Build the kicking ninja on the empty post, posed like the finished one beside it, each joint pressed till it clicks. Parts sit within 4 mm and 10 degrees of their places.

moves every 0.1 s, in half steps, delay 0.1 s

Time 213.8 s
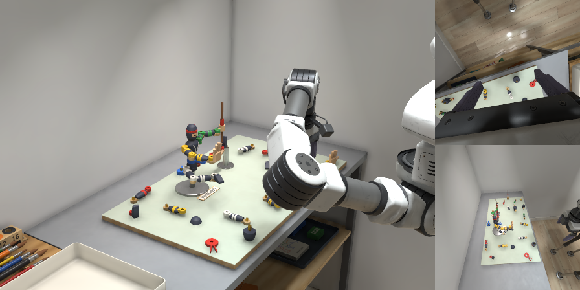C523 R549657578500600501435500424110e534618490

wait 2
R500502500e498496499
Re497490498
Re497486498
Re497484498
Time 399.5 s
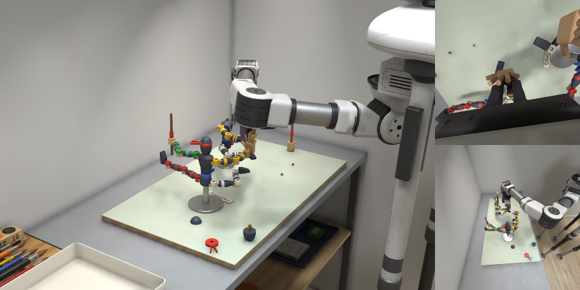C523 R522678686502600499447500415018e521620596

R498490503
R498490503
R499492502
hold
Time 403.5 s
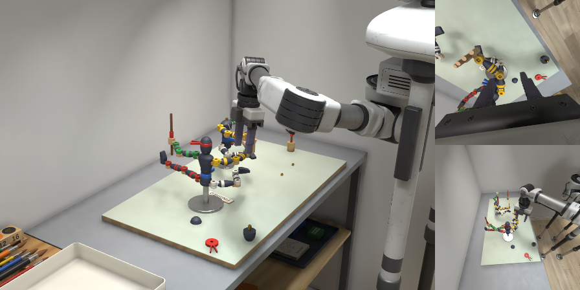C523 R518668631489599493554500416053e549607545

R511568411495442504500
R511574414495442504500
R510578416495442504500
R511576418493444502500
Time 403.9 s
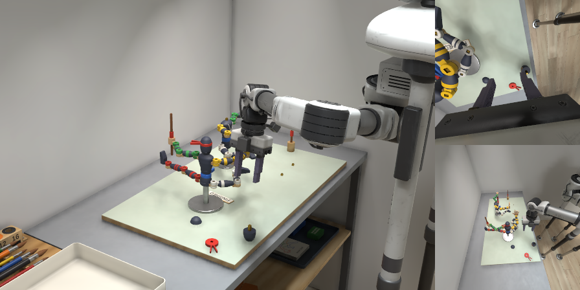C523 R520683611491599486584500446053e559611535

R510566430494450501500e529528474
R509556444496460502500e525532476
R506540462497472500500e515522486
R504522478497484500500
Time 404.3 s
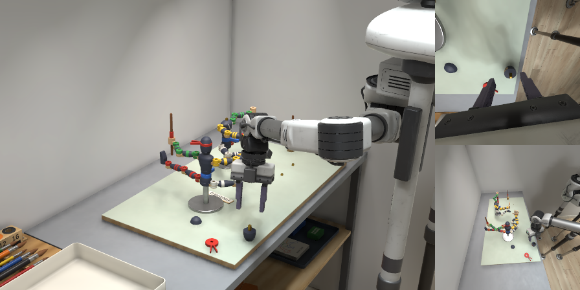C523 R522697597496598480598500478053e564616530

R503510490
R500502497500498500500
hold
hold
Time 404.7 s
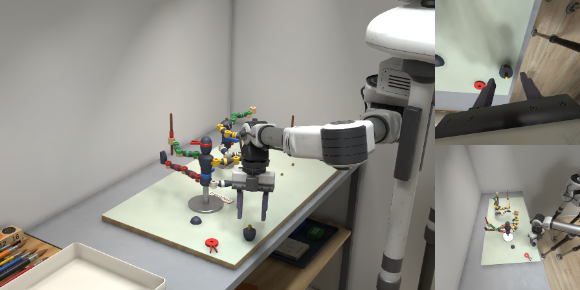C523 R522699595497598480599500483053e565617530

R500500500
hold
hold
R500500500500490500500
R498500499500478500500
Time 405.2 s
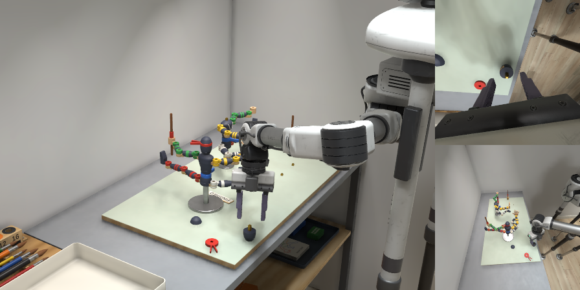C523 R522699595497598480599500486053e565617530

R497500500500458500500
R496500499500440500500
R494500498500428500500
R494500498497424500500
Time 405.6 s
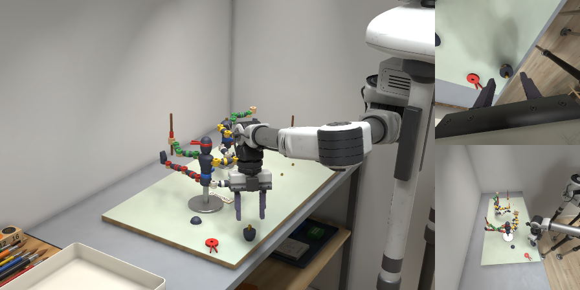C523 R521699595506598480597500526053e563618531

R496500499497430500500e496512499
R496500499500442500500
R497500498500458500500
R498500499500476500500
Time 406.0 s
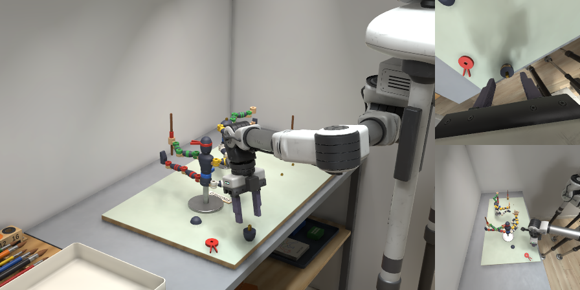C523 R520699595513598484577500564053e562620531

R499500502500490500500
hold
R500500500500500500500
hold
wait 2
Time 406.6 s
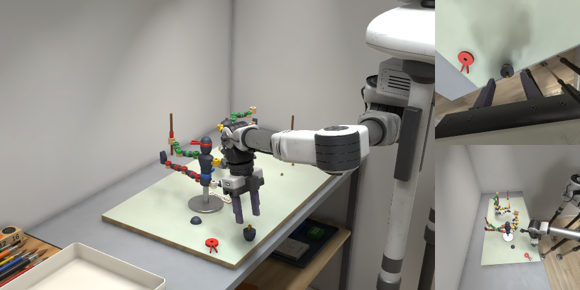C523 R520699595514598485573500568053e562620531

R501514498
R502530497
R505544494
R508550493
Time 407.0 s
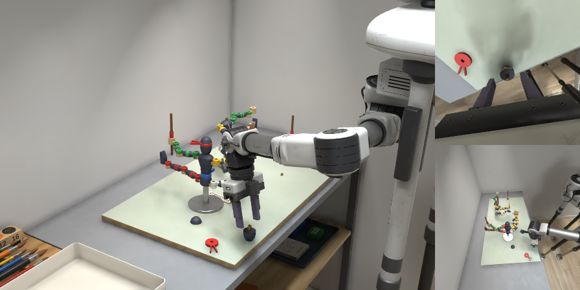C523 R521705594514598485573500568053e562623531

R506540495
R502524497
R501512498
hold
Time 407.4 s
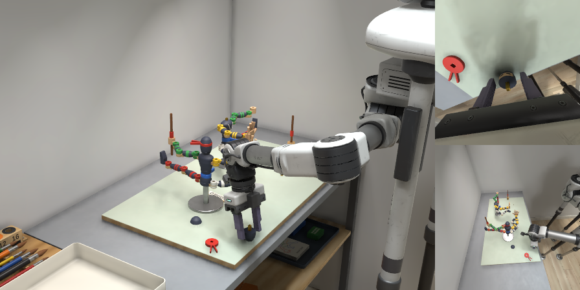C523 R521711593514598485573500568053e562626530

hold
R500498500500500500460
R500500500500500500460
R500500500500500500460
R500500500500500500460
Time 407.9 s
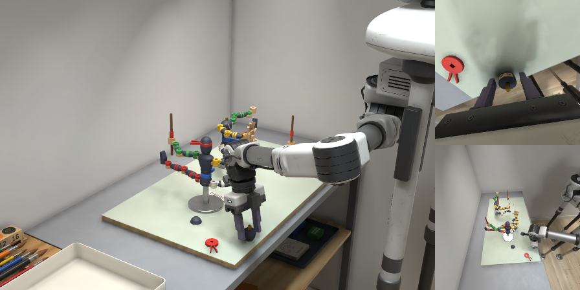C523 R521711593514598485573500568036e562626530

R500500500500500500464
hold
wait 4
R498486503
R497470508500502500500
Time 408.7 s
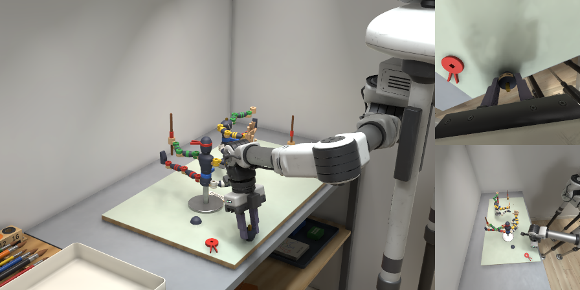C523 R521710593514598485573500568033e562626530

R495448521500512500500
R491430538500526500500e476470519
R490420554498540499500
R490418564498550499500
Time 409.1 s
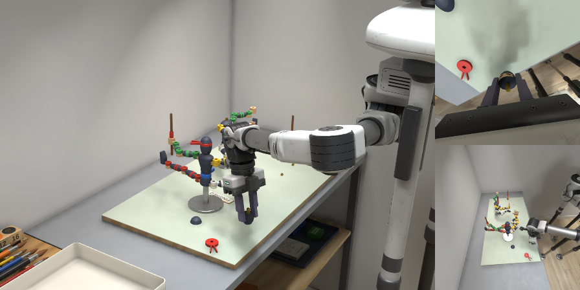C523 R520696601511598482584500554033e557619534

R490416570498554499500
R488416573498552499500
R484422575498552499500
R482426579498554499500
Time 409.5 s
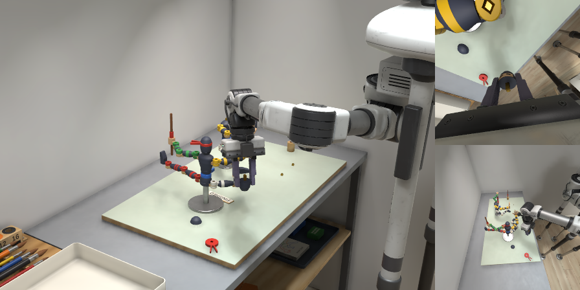C523 R517678616504597478599500517033e547610545

R480432585498554499500
R479440592497554500500
R479452596499556502500
R479462599500556500500
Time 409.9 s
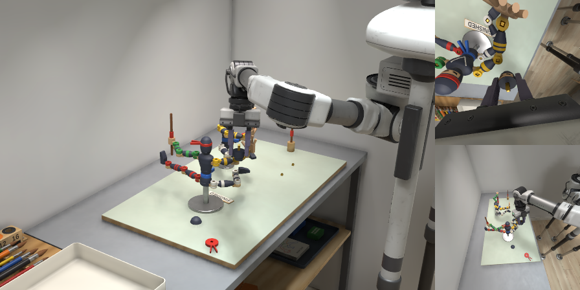C523 R513665636494597476597500476033e537604561

R481472603501554498500
R482482609503554500500
R484490613503554500500
R486496614502554501500
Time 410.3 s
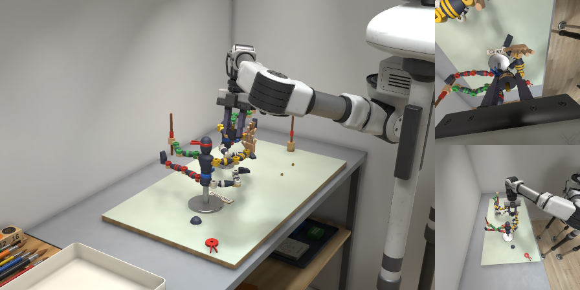C523 R509660659486597481580499439033e528604580

R488500613502554501500
R491502613503552500500
R493502614501552498500
R494504615501554498500
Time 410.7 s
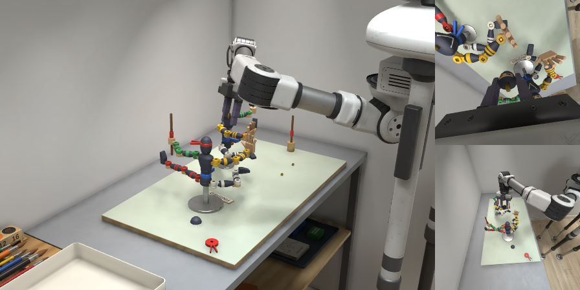C523 R507660683481597488550499414033e523606600

R496504614501554498500
R497504608503552500500
R500502594503544500500
R498502576501536498500
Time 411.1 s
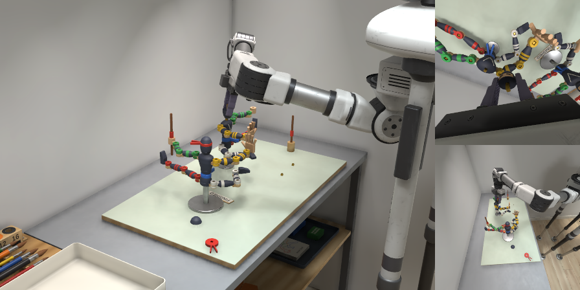C523 R507661706479598496515499401033e523609618

R498502553501524498500
R499502532502514501500
R499500514502508501500
hold
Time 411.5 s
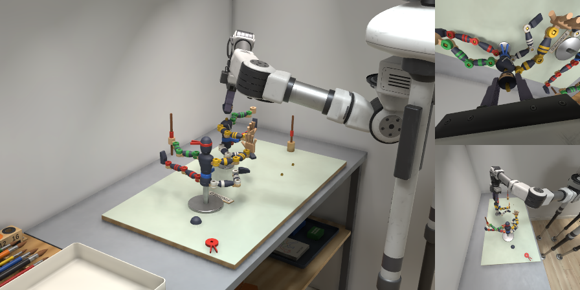C523 R507661715479598499502500400033e524610624

hold
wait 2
R498510499
R497518500
R497520500
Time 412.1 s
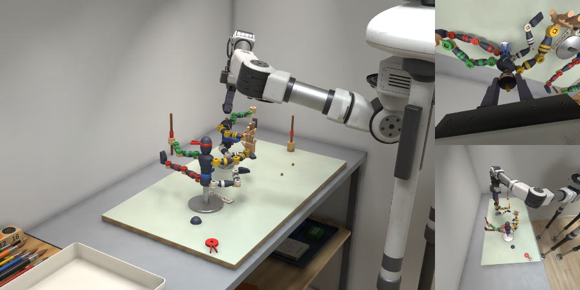C523 R507663714479598500501500400033e524611624

R499516502
R499514502
R500514500
R500514500
